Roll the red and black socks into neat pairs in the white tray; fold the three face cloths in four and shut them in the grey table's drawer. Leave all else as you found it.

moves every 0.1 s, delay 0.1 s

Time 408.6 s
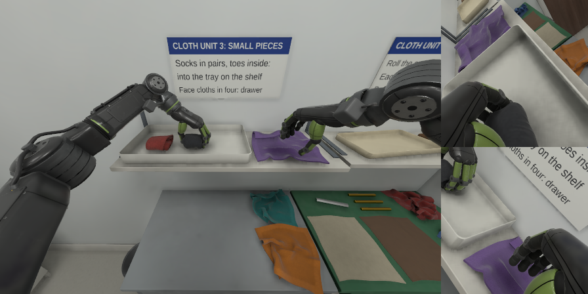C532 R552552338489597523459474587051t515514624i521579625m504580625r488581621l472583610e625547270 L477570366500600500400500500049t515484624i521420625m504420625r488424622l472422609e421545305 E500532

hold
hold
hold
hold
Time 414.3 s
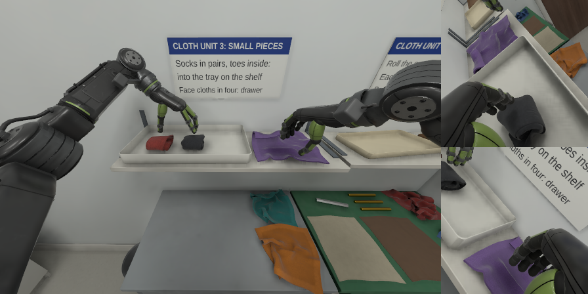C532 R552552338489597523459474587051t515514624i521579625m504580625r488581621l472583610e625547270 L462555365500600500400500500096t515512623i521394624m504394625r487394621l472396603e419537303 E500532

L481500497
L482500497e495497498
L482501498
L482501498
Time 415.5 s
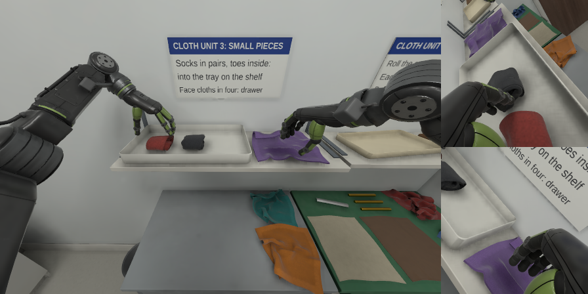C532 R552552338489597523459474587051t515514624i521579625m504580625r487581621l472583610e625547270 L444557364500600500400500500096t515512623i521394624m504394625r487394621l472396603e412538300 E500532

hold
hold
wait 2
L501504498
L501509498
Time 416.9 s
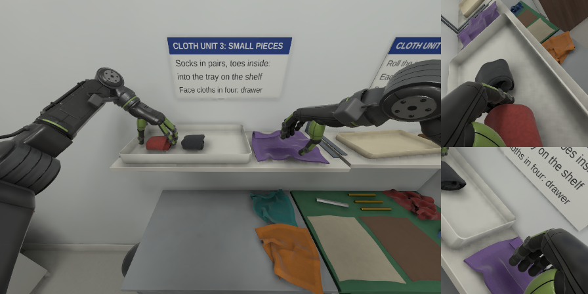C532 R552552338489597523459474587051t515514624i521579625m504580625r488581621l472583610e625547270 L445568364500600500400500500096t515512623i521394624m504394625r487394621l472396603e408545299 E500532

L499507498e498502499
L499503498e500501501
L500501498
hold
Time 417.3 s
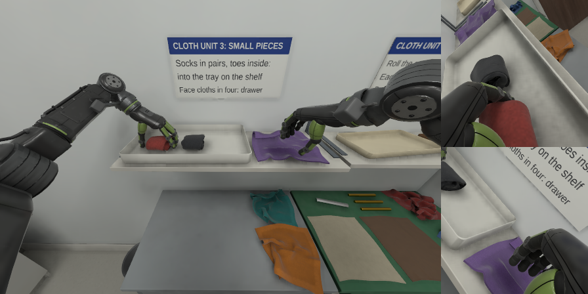C532 R552552338489597524459474587051t515514624i521579625m504580625r487581621l472583610e625547270 L445570364500600500400500500096t515511623i521396624m504395625r487394621l472396603e406545299 E500532

hold
Lt500498501i500502501m500502500r500502500l500501501
hold
L499499499t500497501i500503501m500503500r500504500l500502501
Ll500502501
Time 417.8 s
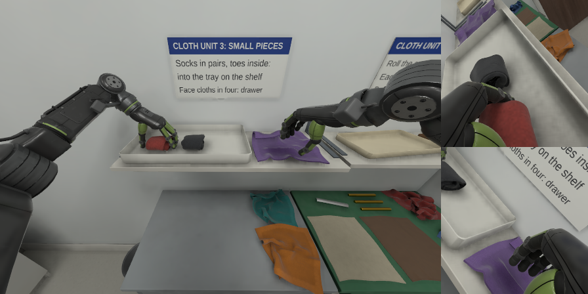C532 R552552338489597523459474587051t515514624i521579625m504580625r488581621l472583610e625547270 L445570364500600500400500500096t515510624i521397625m504397625r487396621l472397603e406545299 E500532

hold
Lt500498500i500502500r500504500
L499499498t500494501m500502500r500506500l500504502
Lt500496500i500504500m500505500r500503500l499500500
Lt500496501i500502500m500502500r500504500l500504502
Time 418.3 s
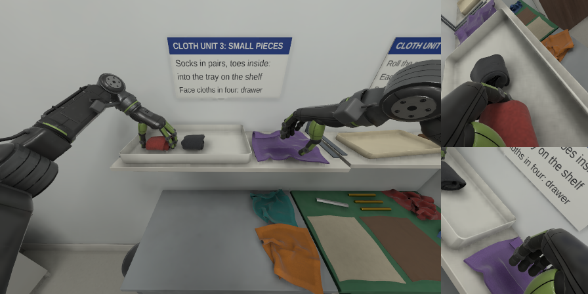C532 R552552338489597523459474587051t515514624i521579625m504580625r488581621l472583610e625547270 L444570364500600500400500500090t515505625i521401626m504399625r487402621l472401605e406545299 E500532

Lt500500499m500503500r500499500l500499500
Ll501502501
Lt500501500m501500500r500502500
L499499499t500495501i500503500m500502500r500506500l500506503
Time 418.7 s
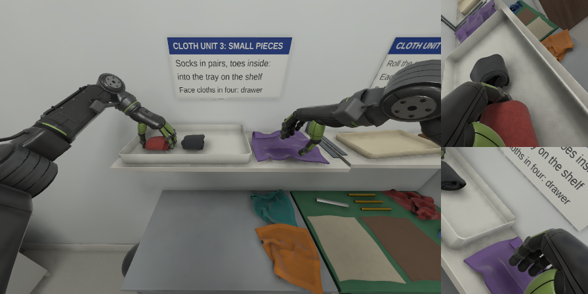C532 R552552338489597523459474587051t515514624i521579625m504580625r488581621l472583610e625547270 L444570364500600500400500500086t515503624i521402626m504403625r487402621l472402606e406545299 E500532

Lt500496500i500504500m500504500r500503500l500502501
L499499498t500496500i500501500m500501500r500502500l500502501
Lt500492500i500502500m500502500r500502500
Lt500498500r500504500l500503501
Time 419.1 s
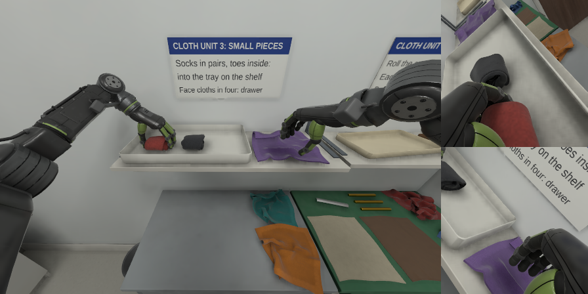C532 R552552338489597523459474587051t515514624i521579625m504580625r488581621l472583610e625547270 L444570364500600500400500500079t515499625i521405626m504405625r487407621l473406607e406545299 E500532

Lt500494500i500505500m500503500l500503501
Lt500500499i500501500m500501500
L499499499t500493500i500503500m500502500r500502500
Lt501489500i500505500m500505500r500503500l500502501
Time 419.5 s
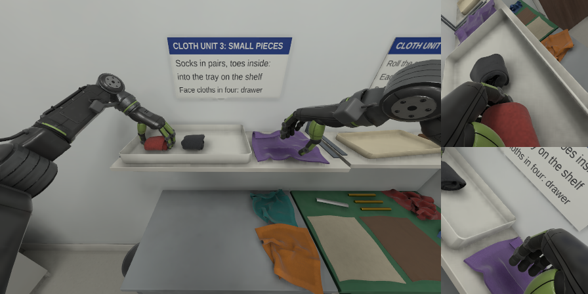C532 R552552338489597523459474587051t515514624i521579625m504580625r488581621l472583610e625547270 L444570365500600500400500500069t515492624i521409626m504407625r487411621l473409609e406545299 E500532

Lt500492500m500504500l500503501
Lt500496500i500503500m500503500r500503500
Lt500502500i500499500r500501500l500501500
Lt500507500r500498500l500498499
Lt500509500i500498500r500496500l500497499
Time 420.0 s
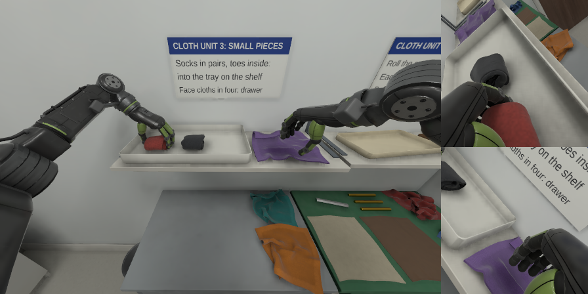C532 R552552338489597523459474587051t515514624i521579625m504580625r488581621l472583610e625547270 L444570365500600500400500500063t515490625i521412626m504411625r487413621l473411609e407545299 E500532

Lt500508500l500497499
hold
Lt500499500r500504500l500503501
Lt500492500i500502500m500502500r500506500l500505501
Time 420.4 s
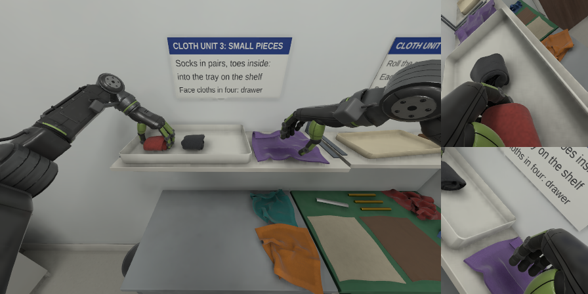C532 R552552338489597523459474587051t515514624i521579625m504580625r488581621l472583610e625547270 L444570365500600500400500500069t515495625i521411626m504411625r487411621l472409608e407545299 E500532

L499499498t500486500i500505500m500503500
Lt500485499i500507500m500504500
Lt500487499i500508500m500505500r500503500l500503500
Lt500494499m500506500r500506500l500506500
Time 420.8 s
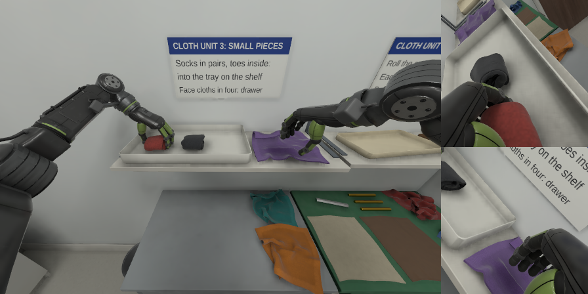C532 R552552338489597523459474587051t515514624i521579625m504580625r488581621l472583610e625547270 L444570365500600500400500500048t515480624i521418626m504415625r487416621l472415609e406545299 E500532

L499500499i500504500m500505500r500506500l500504500
Lt500503500i500501500r500503500l500502500
L499499498t500508501i500498500m500499500r500498500l500497500
Lt500511501i500496500m500498500r500495500l500495500
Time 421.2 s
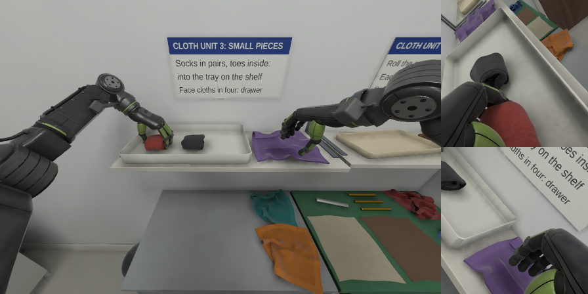C532 R552552338489597523459474587051t515514624i521579625m504580625r488581621l472583610e625547270 L443570365500600500400500500048t515482624i521420626m504419625r487420621l472417609e406545299 E500532

Lt500510501
Lt500508500m500499500
Lm500499500
Lt500503499
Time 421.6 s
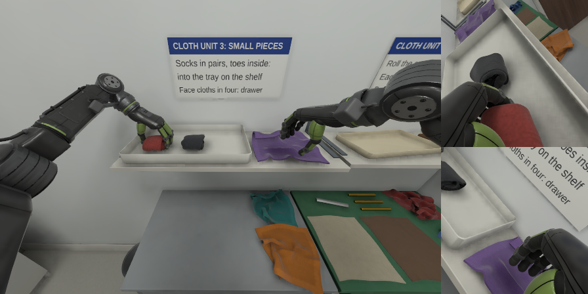C532 R552552338489597523459474587051t515514624i521579625m504580625r488581621l472583610e625547270 L443570365500600500400500500059t515491625i521417626m504417625r487417621l472414609e406545299 E500532

Lt500500499r500504500l500505500
Lt500492500i500503500m500502500r500506500l500507500
Lt500486500i500506500m500504500
Lt501484499i500508499m500505499
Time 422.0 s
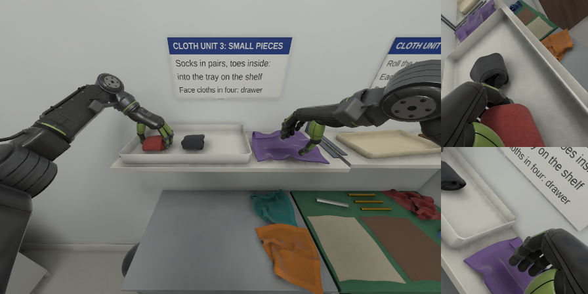C532 R552552338489597523459474587051t515514624i521579625m504580625r488581621l472583610e625547270 L443570365500600500400500500052t515486624i521420626m504418625r487422621l472420609e406545299 E500532

Li500507499m500505499r500504500l500503500
Lt500494499i500505499m500505499r500506500l500505500
Lt499499500m500504500r500506500l500506500
Lt499501501m500503501r500505500l500505500
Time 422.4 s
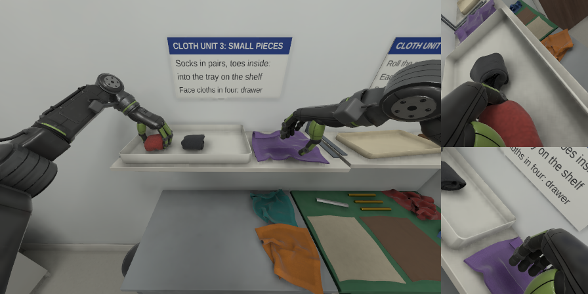C532 R552552338489597523459474587051t515514624i521579625m504580625r488581621l472583610e625547270 L443570365500600500400500500035t516476623i521427625m504424624r487428621l472425609e406545298 E500532

Lt500502501i500500501m500502501
Li500500501r500503500l500503500
Lt500501500i500501500m500502500l500503500
Li500502500m500502500r500503500
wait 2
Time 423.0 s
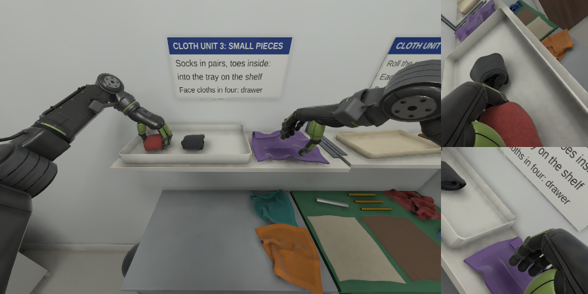C532 R552552338489597523459474587051t515514624i521579625m504580625r488581621l472583610e625547270 L443570365500600500400500500036t515478624i521428625m504428625r487433621l472430609e406545299 E500532

Lt500503500i500497500m500498500r500496501l500497500
Lt500508500i500492500m500493500r500488501l500489500
Lt500511500i500489500m500489500r500487500l500485500
Lr500488500l501488500
Li500495500r500493499l501493499
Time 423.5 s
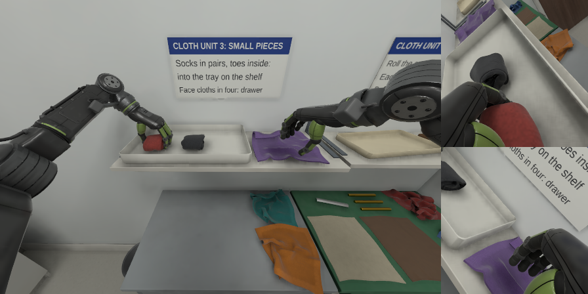C532 R552552338489597523459474587051t515514624i521579625m504580625r488581621l472583610e625547270 L443570365500600500400500500052t515487624i521419625m504419625r487421622l472418610e406545299 E500532

hold
Ll500499500
Lt500503500i500498500m500497500r500497500
hold
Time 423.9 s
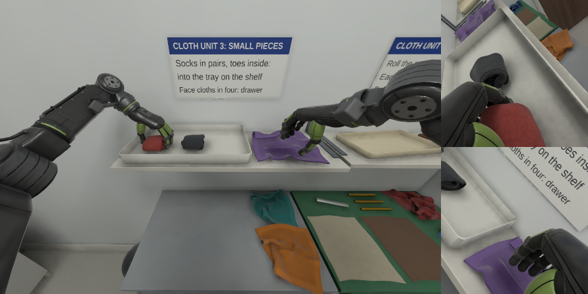C532 R552552338489597523459474587051t515514624i521579625m504580625r488581621l472583610e625547270 L443570365500600500400500500059t515490624i521416625m504416625r487416621l473413609e406545299 E500532

Li500498500m500498500l500498500
hold
Lt500503500i500497500m500498500r500497500l500497499
hold
Lm500498500l500499500
Ll500499500
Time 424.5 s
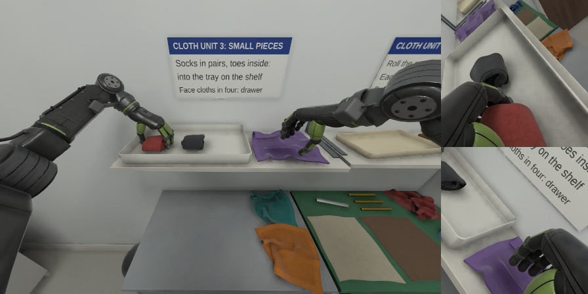C532 R552552338489597523459474587051t515514624i521579625m504580625r488581621l472583610e625547270 L443570365500600500400500500067t515494624i521412625m504412625r487411621l472410609e406545299 E500532

Lt500503500i500497500m500497500r500498500l500497499
Ll500498499
Li500498500
hold
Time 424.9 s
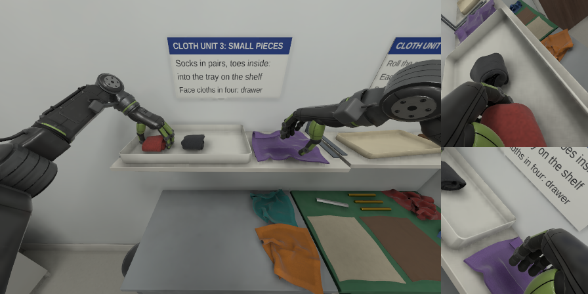C532 R552552338489597523459474587051t515514624i521579625m504580625r488581621l472583610e625547270 L443570365500600500400500500073t515497624i521409625m504409625r487409621l473411609e406545299 E500532

Lt500503500i500498500m500497500r500497500l499495498
hold
L500498499i500498500m500498500
hold
Lt500503500i500497500m500498500r500497500l500494498
hold
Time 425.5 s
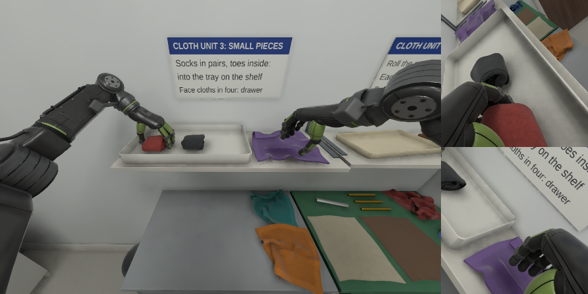C532 R552552338489597523459474587051t515514624i521579625m504580625r488581621l472583610e625547270 L443570365500600500400500500077t515499624i521407626m504407625r487407621l473409608e407545299 E500532

Lt500502500m500498500
hold
L500498498t500502500i500498500m500497500r500498500l499497499
L500494498
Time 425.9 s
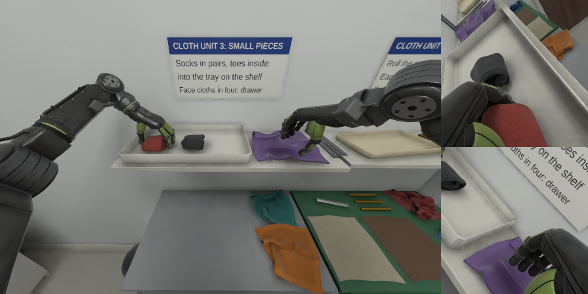C532 R552552338489597523459474587051t515514624i521579625m504580625r488581621l472583610e625547270 L443569365500600500400500500084t515503624i521404626m504404625r487403622l472404606e407545299 E500532

L500489498t500503500i500497500m500497500r500497500l499496498
L500482498500499500500l500498499
L501476498i500498500m500498500r500498500l500498499
L501473498500498500500
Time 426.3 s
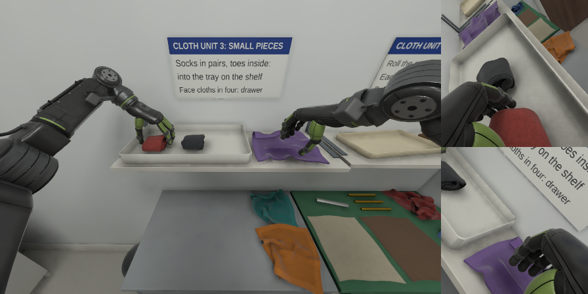C532 R552552338489597523459474587051t515514624i521579625m504580625r488581621l472583610e625547270 L444561365501600500400501499090t515505624i521401626m504401625r487401622l472400605e409541299 E500532

L502474497500497500500t500498500m500501500r501501500l500501501
L507480495500492500500i500502500
L513485492501487500500t500497500i500504500m500504500r500503500l500503501
L517490490501484499500t500494501i500502500m500501500
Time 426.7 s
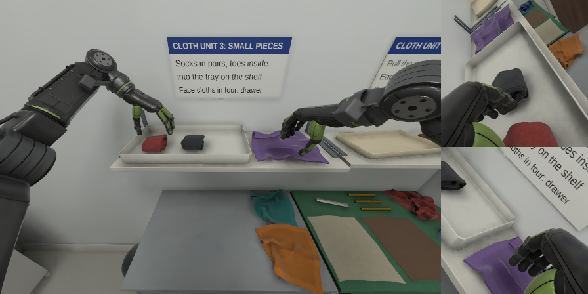C532 R552552338489597523459474587051t515514624i521579625m504580625r488581621l472583610e625547270 L447554363500600501401500484084t515503624i521404626m504403625r488403622l472405607e408538297 E500532

L519493489500484498500t500497500i500503500m500504500r500504500l500502501e482500488
L521495489500484498500t500496500i500501500m500501500
L522495490500484498500t500492501i500504501m500502500r500504500l500501500
L523496490501484498500t500499500i499500500r500503500l500501500
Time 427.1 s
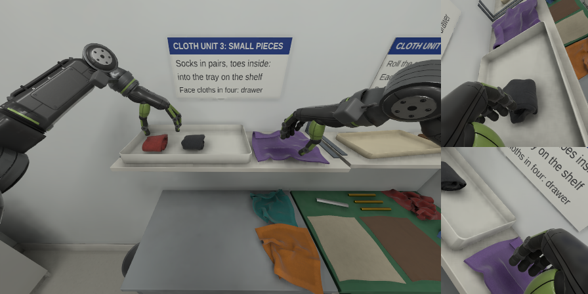C532 R552552338489597524459474587051t515514624i521579625m504580625r488581621l472583610e625547270 L457552359502600501408503461075t515496625i521406626m504405625r488407621l473407608e401538293 E500532

L523497489501485498500t500495500i500503500m500502500r500504500l500502501
L522497489501486498500t500500499m500505500
L523497490501486498500t500498500i500503500m500505500r500503500l500503501
L523498490501487498500i500503500m500505500r500502500l500502501
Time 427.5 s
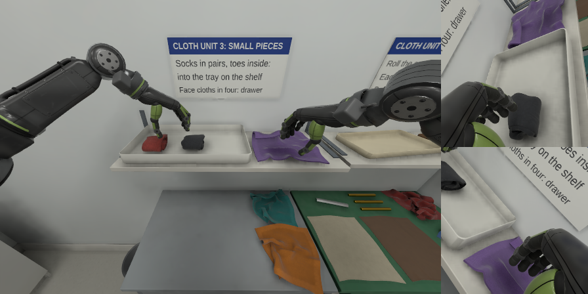C532 R552552338489597523459474587051t515514624i521579625m504580625r488581621l472583610e625547270 L466551355504600503417505445071t515494624i521408626m504410625r488410621l472409608e398537291 E500532

L524499490501488499500t500498500i500503500m500504500r500503500l500502501
L524499491501489499500i500503500e505490500
L524499492501490498500t500497500i500503500m500503500r500503500l500503500
L523499492501490498500i500503500
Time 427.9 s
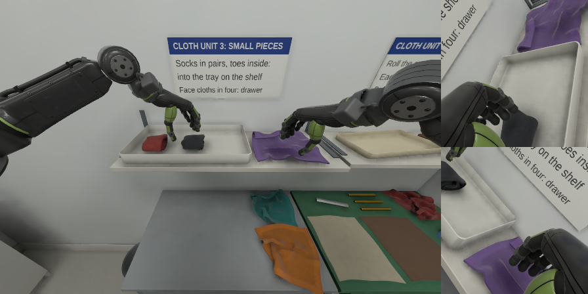C532 R552552338489597523459474587051t515514624i521579625m504580625r488581621l472583610e625547270 L476551352505600506428508431065t515492625i521412626m504413625r488413621l472411609e400533291 E500532

L524500491501490499500t500498500i500503500m500503500r500503500l500502500
L524499492501491499500i500503500l500501500
L524500492501492499500t500497500i500500499r500503500l500502500
L523500492501492499500t500498500i500503500m500502500
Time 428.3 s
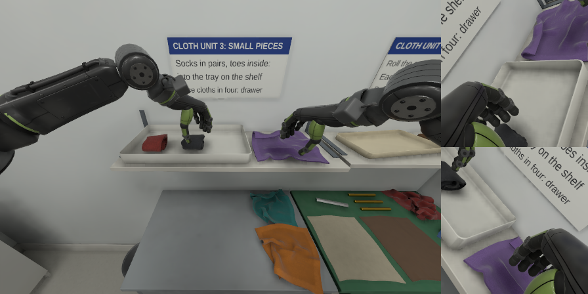C532 R552552338489597523459474587051t515514624i521579625m504580625r488581621l472583610e625547270 L487551349506600508438509422059t515490625i521415626m504416625r488416621l472414609e404529292 E500532

L523500492501492499500t500496500i500501500r500502500l500502500e515488504
L524500492501492499500t500499500i500503500m500502500
L524500492501492499500t500496500i500502500r500502500l500502500
L523500492501493499500t500499500i500503500m500502500
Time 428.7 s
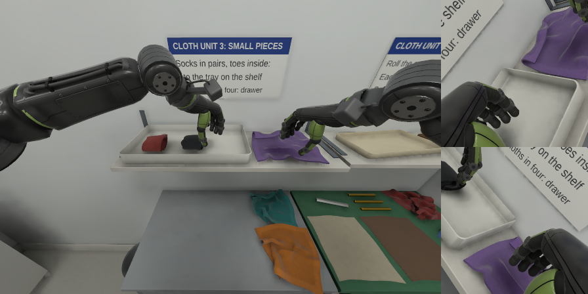C532 R552552338489597524459474587051t515514624i521579625m504580625r488581621l472583610e625547270 L498552347506599510448511415054t515487625i521418625m504418625r488418621l472416609e411524294 E500532

L523501493501493499500t500496500r500502500l500502500
L523501493502493499500t500501500i501500500m500501500
L522501493502494499500t500495500i500503500m500502500
L513500495501496500500t500501500i500501500m500501500
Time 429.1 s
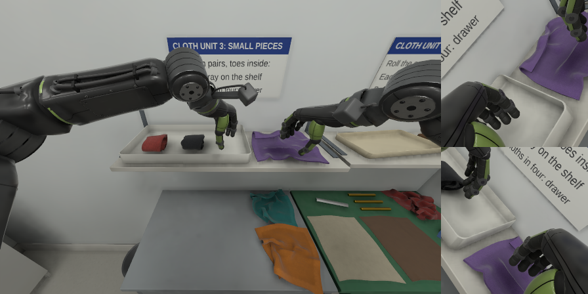C532 R552552338489597523459474587051t515514624i521579625m504580625r488581621l472583610e625547270 L508553344506599513457514411051t515485625i521420626m504420625r488420622l472418609e420521297 E500532

hold
L498499499
hold
hold
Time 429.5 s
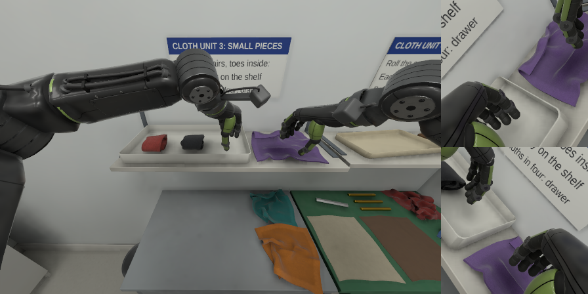C532 R552552338489597523459474587051t515514624i521579625m504580625r488581621l472583610e625547270 L509553344505599513458514410050t515486625i521421626m504420625r488420622l472418609e421520297 E500532

L499499498
Lt500501500i500499500
Lt500506500i501493501m500496500r500506498l500501500
Lt500514501i501487501m501487501r501526487l503517498
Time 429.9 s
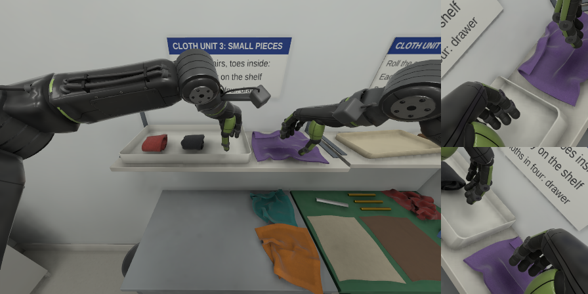C532 R552552338489597524459474587051t515514624i521579625m504580625r488581621l472583610e625547270 L509553344505599513458514410053t515487625i521419626m504420625r488421621l472418609e421520297 E500532

Lt500518500i502478499m502480500r502537468l506537483
Lt500517499i502480498m502480500r502532453l506540462
Lt500513498m501485499r501514461l504525457
Lt500509498r501503477l501506470
